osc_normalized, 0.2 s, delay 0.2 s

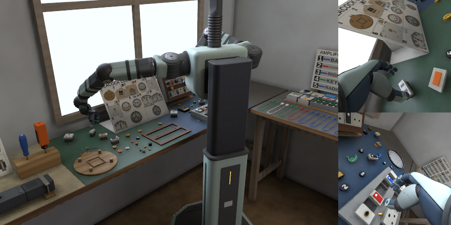R 408 -116 115, 1 -3 -100, 41 -91 3, 30, tips 13 18 104, 20 61 105, 5 61 105, -8 34 55. L 376 581 68, -1 0 -100, -89 46 1, 58, tips 12 -4 105, 20 -74 105, 5 -74 105, -8 -34 55. Base. Camera -1213 645 800, 87 -28 -40, -32 -95 -2

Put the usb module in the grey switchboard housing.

[0.000, 0.000, 0.000, 0.000, 0.000, 0.000, 0.26, 0.000, 0.000, 0.000, 0.000, 0.000, 0.000, 0.000, 0.000, 0.000, 0.000, 0.000, 0.000, 0.004, 0.045, -0.047, 0.006, -0.011, -0.001, -0.43, 0.000, 0.000, 0.000, 0.000, 0.000, 0.000, 0.000, 0.000, 0.000, 0.000, 0.000, 0.000, 0.000, 0.000, 0.000]
